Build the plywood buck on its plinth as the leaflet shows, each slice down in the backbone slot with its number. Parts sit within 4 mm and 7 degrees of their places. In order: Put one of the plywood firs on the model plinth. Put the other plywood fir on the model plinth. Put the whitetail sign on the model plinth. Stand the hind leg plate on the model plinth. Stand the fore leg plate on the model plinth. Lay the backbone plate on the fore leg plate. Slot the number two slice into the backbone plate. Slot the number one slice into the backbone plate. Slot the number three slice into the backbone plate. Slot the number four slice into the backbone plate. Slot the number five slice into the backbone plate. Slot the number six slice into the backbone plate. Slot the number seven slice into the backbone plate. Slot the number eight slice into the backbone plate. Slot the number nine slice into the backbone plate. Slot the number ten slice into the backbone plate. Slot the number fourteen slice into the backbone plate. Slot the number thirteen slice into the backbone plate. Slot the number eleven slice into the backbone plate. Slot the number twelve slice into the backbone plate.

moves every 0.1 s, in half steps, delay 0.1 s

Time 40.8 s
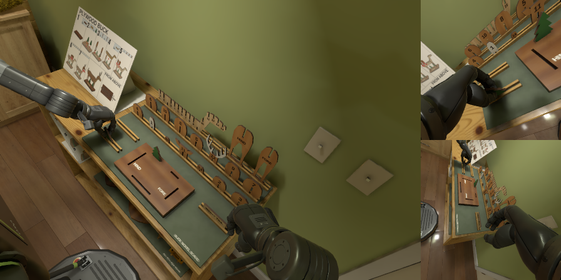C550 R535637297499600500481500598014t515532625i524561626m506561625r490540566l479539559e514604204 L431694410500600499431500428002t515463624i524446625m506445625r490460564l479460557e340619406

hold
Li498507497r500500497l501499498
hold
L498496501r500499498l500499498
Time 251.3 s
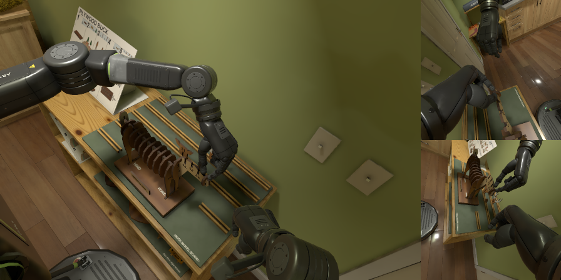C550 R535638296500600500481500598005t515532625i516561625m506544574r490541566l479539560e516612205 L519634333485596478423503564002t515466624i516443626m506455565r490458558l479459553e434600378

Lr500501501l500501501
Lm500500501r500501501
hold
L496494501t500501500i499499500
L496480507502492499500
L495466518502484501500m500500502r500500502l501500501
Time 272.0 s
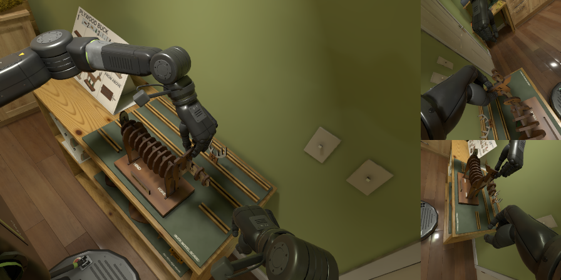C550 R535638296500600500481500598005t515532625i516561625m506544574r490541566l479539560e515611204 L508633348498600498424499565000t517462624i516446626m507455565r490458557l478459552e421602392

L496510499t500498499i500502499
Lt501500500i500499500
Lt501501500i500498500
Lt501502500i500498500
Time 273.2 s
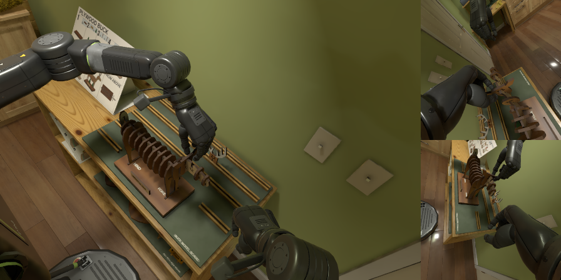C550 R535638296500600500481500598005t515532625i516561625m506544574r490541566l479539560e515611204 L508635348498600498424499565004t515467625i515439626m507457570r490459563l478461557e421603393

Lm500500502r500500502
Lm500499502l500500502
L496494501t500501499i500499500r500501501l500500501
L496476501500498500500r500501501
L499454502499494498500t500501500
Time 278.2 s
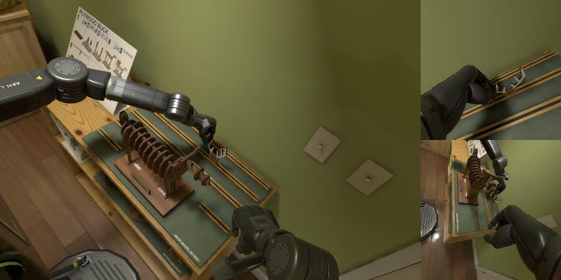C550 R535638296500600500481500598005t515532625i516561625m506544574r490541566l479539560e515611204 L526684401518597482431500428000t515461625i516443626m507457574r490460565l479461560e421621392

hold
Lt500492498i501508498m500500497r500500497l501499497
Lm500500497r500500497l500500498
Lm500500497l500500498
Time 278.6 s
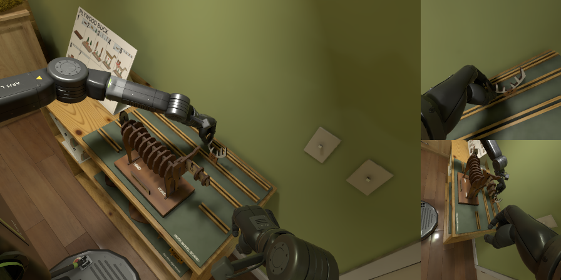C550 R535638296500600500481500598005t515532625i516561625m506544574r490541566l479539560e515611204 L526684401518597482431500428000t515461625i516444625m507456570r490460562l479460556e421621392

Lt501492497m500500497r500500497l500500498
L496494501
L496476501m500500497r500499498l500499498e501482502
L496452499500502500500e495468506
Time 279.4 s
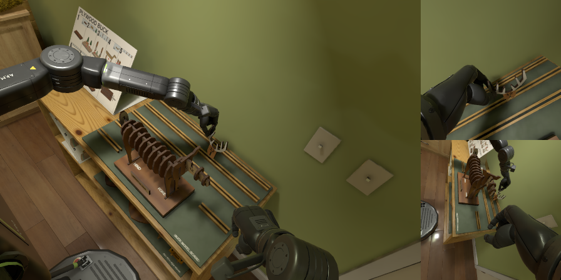C550 R535638296500600500481500598005t515532625i516561625m506544574r490541566l479539560e515611204 L525669400516597480423499436000t515460624i516444626m507456565r490458558l478459552e419614394

L484392476498536501500
L482390468498536501500
L480390462498536499500e489456503
L479394458498538499500
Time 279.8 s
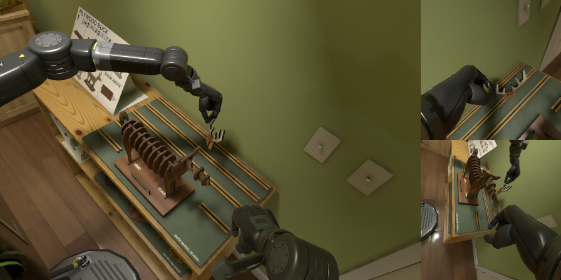C550 R535638296500600500481500598005t515532625i516561625m506544574r490541566l479539560e515611204 L522646394511596476409499458000t515460624i516444626m507455565r490458557l478459552e415606397

L477396453496538501500
L476398449496538501500
L477400446498538501500
L479400444498538499500
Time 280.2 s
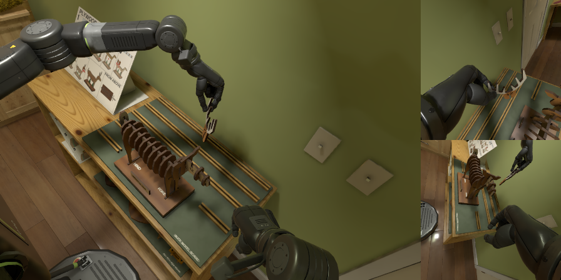C550 R535638296500600500481500598005t515532625i516561625m506544574r490541566l479539560e515611204 L518625384503596472401499485000t515460624i516444626m507455565r490458557l478459552e415598396

L478404442498536499500e522456475
L479404437498536501500e525452465
L483406436498536501500e530454455
L485410431496536501500e536456445
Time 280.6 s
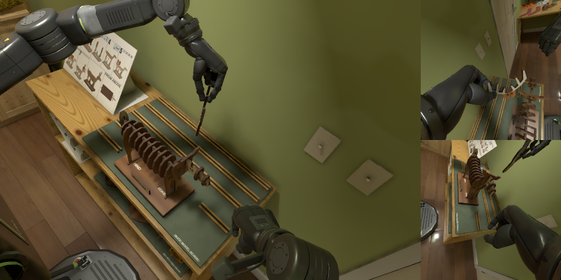C550 R535638296500600500481500598005t515532625i516561625m506544574r490541566l479539560e515611204 L514605371496596471401499512000t515460624i516444626m507455565r490458557l478459552e418589391

L490414426496536501500e542452433
L498430423498538501500e545452420
L512480429498536499500e544470426
L521536446498534499500e543502441
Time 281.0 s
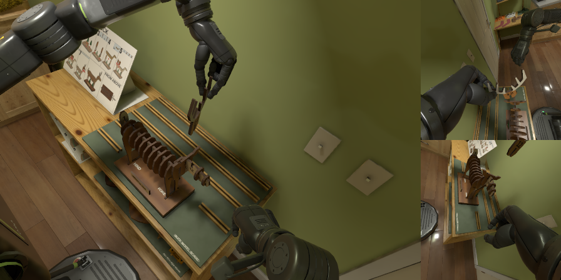C550 R535638296500600500481500598005t515532625i516561625m506544574r490541566l479539560e515611204 L513589355488595472408499538000t515460624i516444626m507455565r490458557l478459552e427579378

L520568469498530501500e536530462
L512574490498526501500e530540481
L504564499498520499500e521536494
L498552501498516499500e515528495
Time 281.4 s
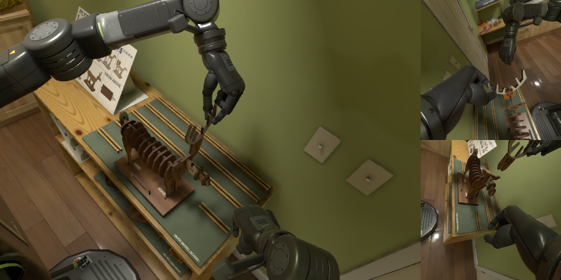C550 R536638296500600500481500598005t515532625i516561625m506544574r490541566l479539560e515611205 L517603349482595474418500557000t515460624i516444626m507455565r490458557l478459552e434583370

L495534497500512500500e512520492
L495520497500508500500
L496510499
L496504501
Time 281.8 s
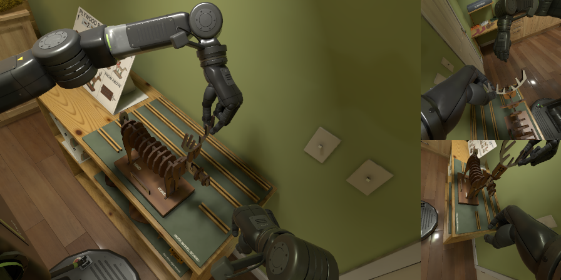C550 R535638296500600500481500598005t515532625i516561625m506544574r490541566l479539560e515611204 L517610349480595474422500563000t515460624i516444626m507455565r490458557l478459552e436588369

Lt502493498
hold
hold
hold
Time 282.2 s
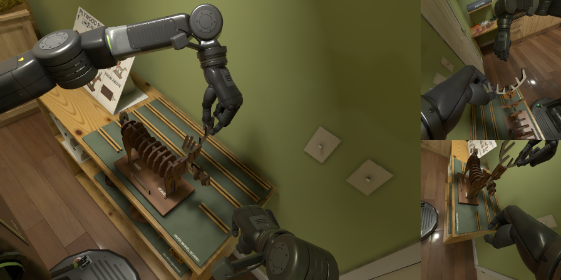C550 R535638296500600500481500598005t515532625i516561625m506544574r490541566l479539560e515611204 L517610349480595474422500563000t516461624i516444626m507455565r490458557l478459552e436588370

hold
L494496500
hold
L494498500
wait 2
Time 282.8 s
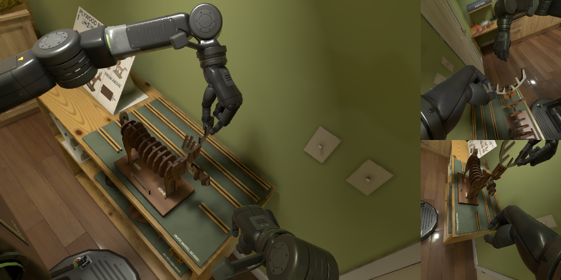C550 R535638296500600500481500598005t515532625i516561625m506544574r490541566l479539560e515611204 L517610349480595474422500563000t516461624i516444626m507455565r490458557l478459552e436588370

L496500499497504497500
L496502499494506495500
L496504501493508496500
L496502501493506496500
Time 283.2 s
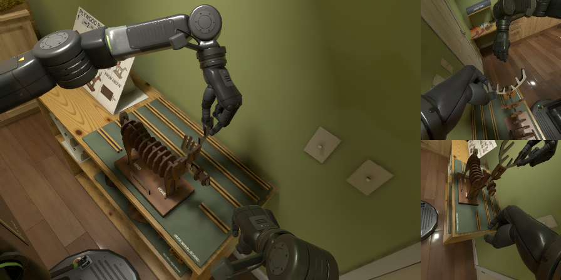C550 R535638296500600500481500598005t515532625i516561625m506544574r490541566l479539560e515611204 L517610349481594473424503565000t516461624i516444626m507455565r490458557l478459552e436589371

L496502499
L496504499499502498500
L496504499
L496506499
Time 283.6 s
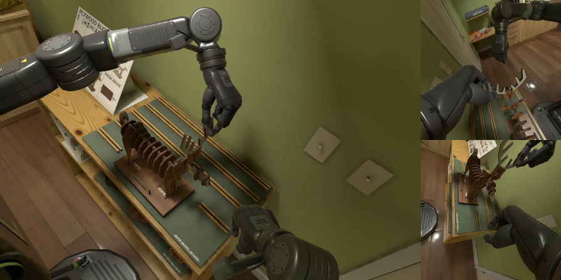C550 R535638296500600500481500598005t515532625i516561625m506544574r490541566l479539560e515611204 L517611349482594471426506567000t516461624i516444626m507455565r490458557l478459552e437591371

L496512499
L496520499
L494524500
L494522502
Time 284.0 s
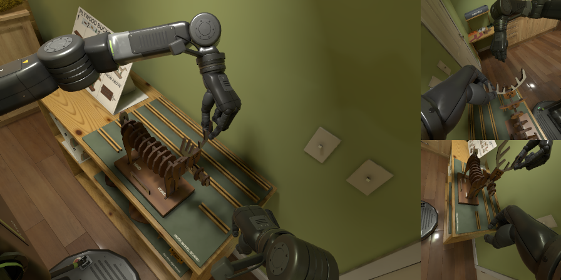C550 R535638296500600500481500598005t515532625i516561625m506544574r490541566l479539560e515611204 L517614349482594471426506567000t516461624i516444626m507455565r490458557l478459552e436592373

L496512501
hold
hold
hold
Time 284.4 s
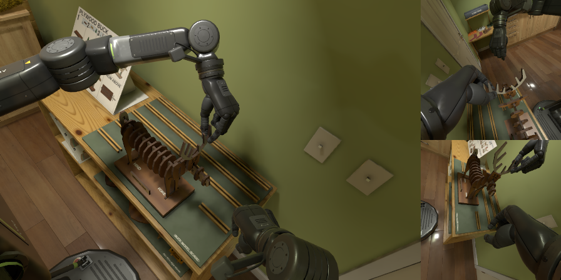C550 R535638296500600500481500598005t515532625i516561625m506544574r490541566l479539560e515611204 L517618349482594471426506567000t516461624i516444626m507455565r490458557l478459552e435594374

L496504499499498498500
L496510499
L494516500
L496518499
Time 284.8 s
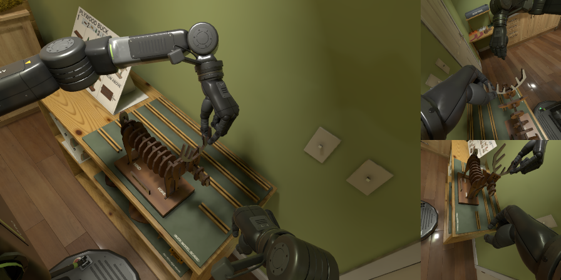C550 R535638296500600500481500598005t515532625i516561625m506544574r490541566l479539560e515611204 L517619349482594470426507567000t516461624i516444626m507455565r490458557l478459552e435596376

L496518499
L496514499t500494499i501506498
Lt500498499i500502499
L496500499t500501500i500499500
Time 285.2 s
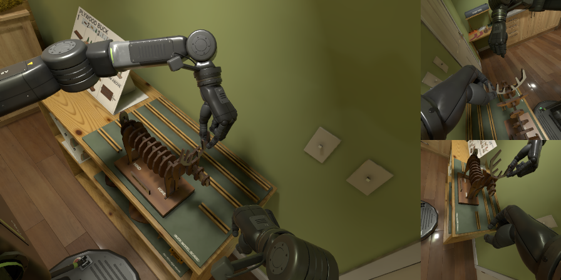C550 R535638296500600500481500598005t515532625i516561625m506544574r490541566l479539560e515611204 L517623349482594470426507566000t516461625i516444626m507455565r490458557l478459552e434598378

Li500499500
Lt501502500i500498500
Lt501502500i500498500
Lt500504500i499496500
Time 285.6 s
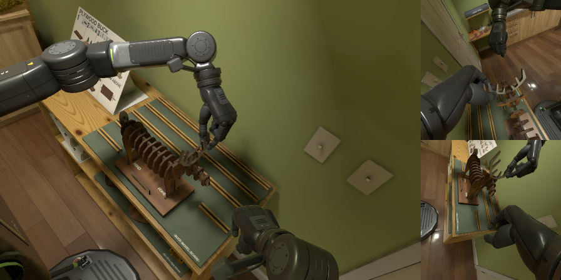C550 R535638296500600500481500598005t515532625i516561625m506544574r490541566l479539560e515611204 L517623349482594470426507566000t516463625i516442626m507455565r490458557l478459552e434598378

Li499498500m500501503r500500502l500501502
Lm500501505r500503503l501502503
Lm499500504r500501506l501502503
Lm499499504l501502503
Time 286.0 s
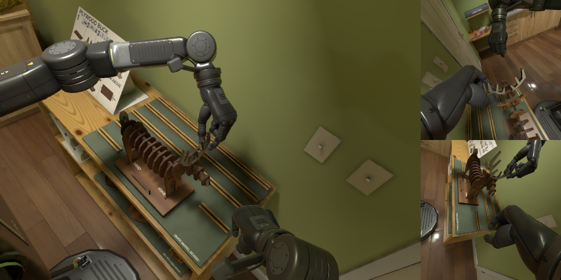C550 R535638296500600500481500598005t515532625i516561625m506544574r490541566l479539560e515611204 L517623349482594470426507566003t516466625i515439626m507456567r490459559l478460554e434598378

Lm499499503l501501503
Lm500500502r500500502l500500502
Lm500500502r500500502l500500502
hold
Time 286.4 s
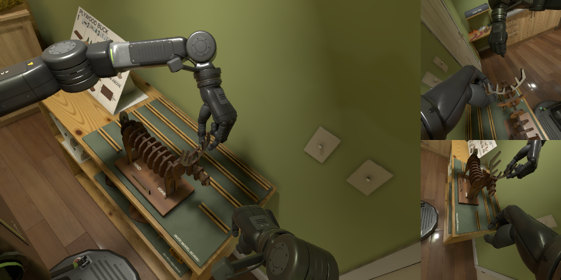C550 R535638296500600500481500598005t515532625i516561625m506544574r490541566l479539560e515611204 L517623349482594470426507566004t516466625i515440626m506456572r490460565l479462558e434598378

L498494501t500502500i500498500m500500502
L496474501t499508500i499493500l500499501
L496452499t499513500i499487500m500501501
L495428497500498500500t500512500i500488500
L493412498502496499500i500493500
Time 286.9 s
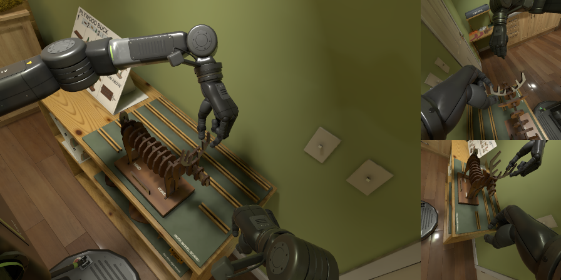C550 R535638296500600500481500598005t515532625i516561625m506544574r490541566l479539560e515611204 L517619349483594470426507566014t515474625i515433626m506456574r490459566l479461559e435596376

L478406503506486500500e479440498
L458410506510474499500e444432544
L434420516512468498500e413434570
L413432518512466498500
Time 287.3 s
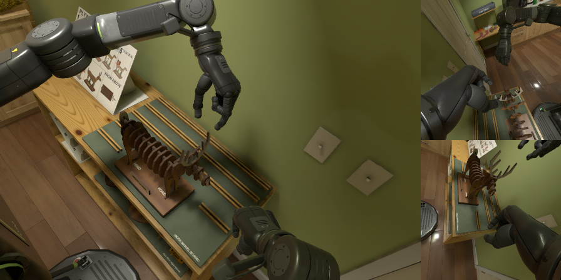C550 R536638295500600500481500598005t515532625i516561625m506544574r490541566l479539560e515611204 L514600349486595473419504559024t515481625i515426626m506457574r490459566l479461559e430583377

L403448519512466498500
L396460517512466498500
L392470516513466500500e383456542
L390478517513466500500e382458530
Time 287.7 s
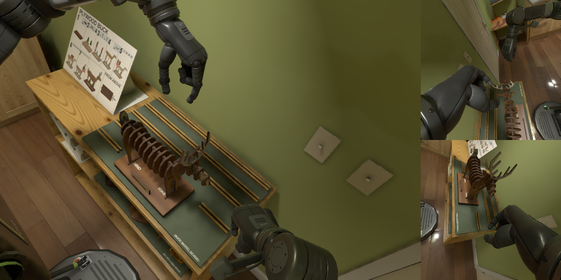C550 R535638296500600500481500598005t515532625i516561625m506544574r490541566l479539560e515611205 L495589354493598479407501537025t515481625i515426626m506457574r490459566l479461559e406573391

L388490517513466500500e383468521
L389500519515466500500e385476514
L389510521515466500500e388484509
L393522520513466500500e393492505
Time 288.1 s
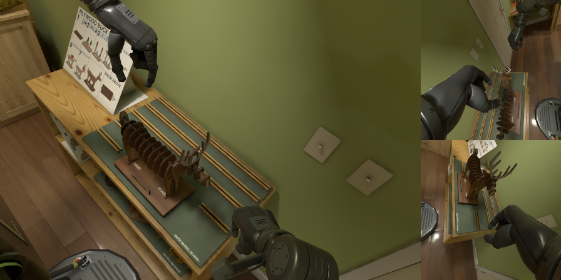C550 R535638296500600500481500598005t515532625i516561625m506544574r490541566l479539560e515611204 L472587358498599488401499512025t515481625i515426626m506457574r490459566l479461559e380565397

L411536517511470501500
L431546513511474501500
L456548507509478501500
L476542505507484502500
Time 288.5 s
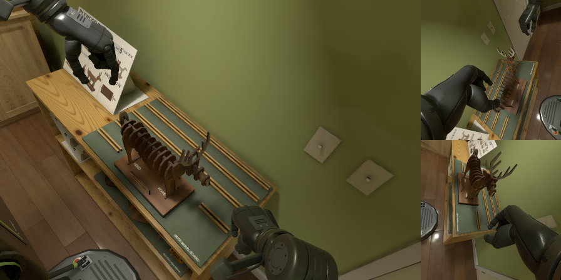C550 R535638296500600500481500598005t515532625i516561625m506544574r490541566l479539560e515611204 L453594362500600496401500489025t515481625i515426626m506457574r490459566l479461559e361566398

L490528503504490501500
hold
hold
hold
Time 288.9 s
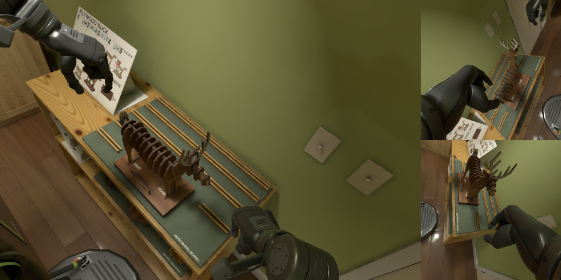C550 R535638296500600500481500598005t515532625i516561625m506544574r490541566l479539560e515611204 L450600362500600500402500480025t515481625i515426626m506457574r490459566l479461559e358566398

hold
hold
L499500502
L501502504
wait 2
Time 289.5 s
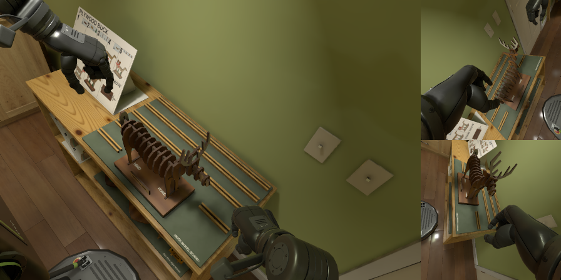C550 R535638296500600500481500598005t515532625i516561625m506544574r490541566l479539560e515611204 L450601363500600500402500481025t515481625i515426626m506457574r490459566l479461559e358566398

hold
hold
hold
hold
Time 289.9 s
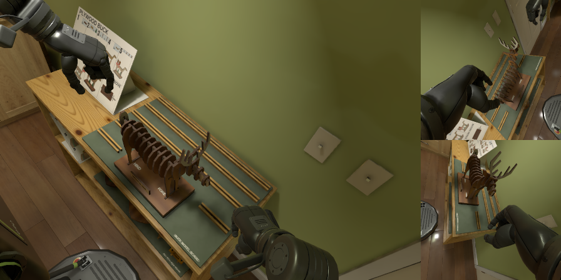C550 R535638296500600500481500598005t515532625i516561625m506544574r490541566l479539560e515611204 L450601363500600500402500481025t515481625i515426626m506457574r490459566l479461559e358566398

hold
hold
hold
hold
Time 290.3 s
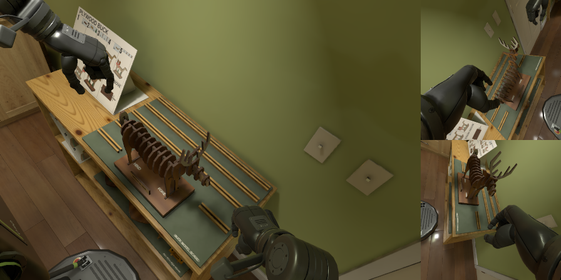C550 R535638296500600500481500598005t515532625i516561625m506544574r490541566l479539560e515611204 L450601363500600500402500481025t515481625i515426626m506457574r490459566l479461559e358566398

done
